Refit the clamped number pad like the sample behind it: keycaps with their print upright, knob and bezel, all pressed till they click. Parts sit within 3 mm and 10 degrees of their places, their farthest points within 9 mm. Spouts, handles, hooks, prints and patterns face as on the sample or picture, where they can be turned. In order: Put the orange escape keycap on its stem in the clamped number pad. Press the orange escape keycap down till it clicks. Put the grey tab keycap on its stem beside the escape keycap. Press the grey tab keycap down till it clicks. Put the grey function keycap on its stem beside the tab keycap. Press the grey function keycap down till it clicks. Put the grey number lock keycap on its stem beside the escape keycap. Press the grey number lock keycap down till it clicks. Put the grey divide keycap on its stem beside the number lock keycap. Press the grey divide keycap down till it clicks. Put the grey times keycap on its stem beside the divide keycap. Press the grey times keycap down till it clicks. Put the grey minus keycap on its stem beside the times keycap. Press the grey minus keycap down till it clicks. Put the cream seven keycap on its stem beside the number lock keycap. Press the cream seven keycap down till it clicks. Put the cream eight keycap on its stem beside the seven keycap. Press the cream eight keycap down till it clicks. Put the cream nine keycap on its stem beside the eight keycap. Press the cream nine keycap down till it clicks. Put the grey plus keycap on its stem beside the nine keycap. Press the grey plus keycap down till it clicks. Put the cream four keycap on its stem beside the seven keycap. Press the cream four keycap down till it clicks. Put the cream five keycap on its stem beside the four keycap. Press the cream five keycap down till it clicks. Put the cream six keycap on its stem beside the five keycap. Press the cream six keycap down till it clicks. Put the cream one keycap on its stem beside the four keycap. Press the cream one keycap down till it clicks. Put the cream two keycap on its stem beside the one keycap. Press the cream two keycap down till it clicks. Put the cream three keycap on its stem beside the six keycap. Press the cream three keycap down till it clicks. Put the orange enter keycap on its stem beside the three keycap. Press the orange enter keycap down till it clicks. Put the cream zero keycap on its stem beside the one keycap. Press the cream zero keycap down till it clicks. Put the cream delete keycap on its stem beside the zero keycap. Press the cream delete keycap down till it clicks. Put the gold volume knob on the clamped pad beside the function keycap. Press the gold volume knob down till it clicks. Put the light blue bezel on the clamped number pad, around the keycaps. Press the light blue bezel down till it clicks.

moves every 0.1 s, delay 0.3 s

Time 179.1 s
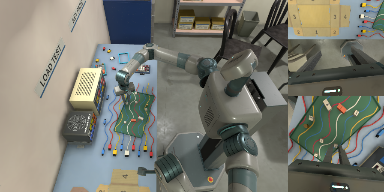C555 R465774430500600500406500465022e509718502 L516717284500600500491500600128e564675220

R501513500
hold
R502503500
R504500501
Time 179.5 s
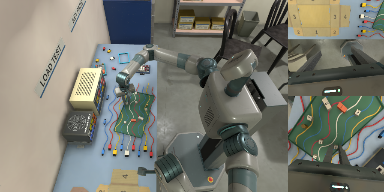C555 R465778430500600500406500465022e510721502 L516717284500600500491500600128e564675220

R508500503499501500500
R511500504
R511500504
R508500503500500500500
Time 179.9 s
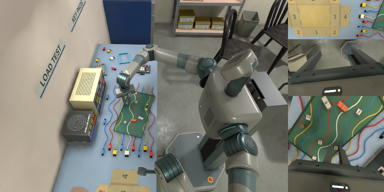C555 R466779430500600500406500466022e511721502 L516717284500600500491500600128e564675220

R503500501
R500501500
hold
hold
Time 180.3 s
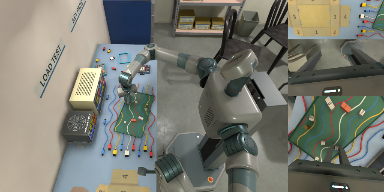C555 R469779431499600500406499466022e512721504 L516717285500600500491500600128e564675220

hold
R501500501500500500491
hold
hold
hold
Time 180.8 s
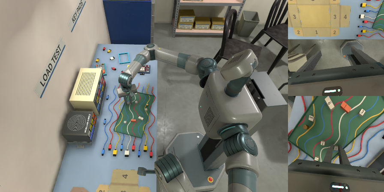C555 R468780431500600500406499466022e512722504 L516717284500600500491500600128e564675220

R501499500
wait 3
R501491501500497500500
R502483503500494500500
R505474514500488500500
R510472527500484500500
